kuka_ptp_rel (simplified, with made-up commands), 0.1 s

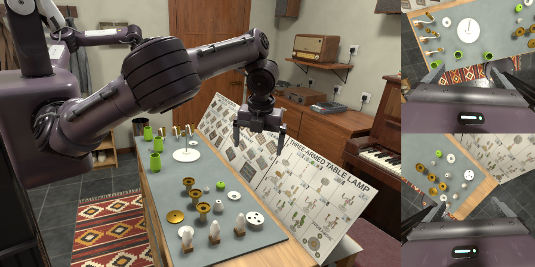R joints 146 53 -138 90 -78 31 88, 528 -362 394, 18 11 -98, 53 -85 0, 110. L joints 146 53 -137 90 -79 31 87, 528 362 394, 18 -11 -98, -53 -85 0, 110. Torso joints 789. Base. Camera 34 -782 714, 52 75 -41, 82 -57 1

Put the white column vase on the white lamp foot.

R: PTP_REL {A1 0.04, A2 -0.12, A3 0.01, A4 -0.18, A5 -0.10, A6 0.13, A7 -0.11}
L: PTP_REL {A1 0.03, A2 -0.14, A3 0.13, A4 -0.24, A5 -0.24, A6 0.14, A7 -0.16}
SET_torso({t1 -8.3})
